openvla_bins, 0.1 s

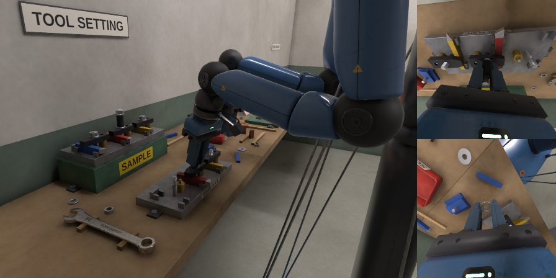R 63 -26 912, -2 94 33, 55 29 -78, 24. L -35 52 729, -22 85 48, -66 23 -72, 20. Base. Camera 375, 3 -94 -33

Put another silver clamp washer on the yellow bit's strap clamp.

128 128 128 128 128 128 49 128 128 128 128 130 129 81 128 128 128
